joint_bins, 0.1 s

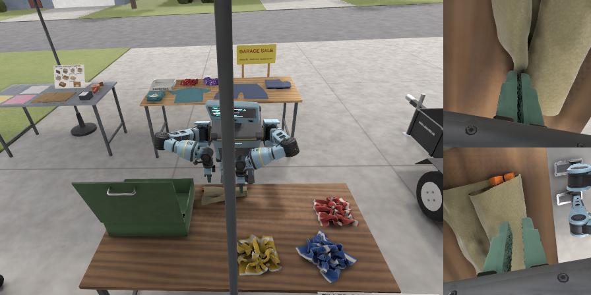R joints 146 47 -110 132 -77 79 -10, 376 -183 93, -2 0 -100, -100 -2 2, 14. L joints 140 16 -111 114 -89 70 6, 435 27 47, 15 1 -99, -99 1 -15, 3. Torso joints 333. Base. Camera 1729 17 1265, -83 -6 -56, -5 100 -5

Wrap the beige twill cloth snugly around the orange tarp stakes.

128 129 128 129 127 128 128 15 128 128 128 127 128 128 127 8 128 128 128 128
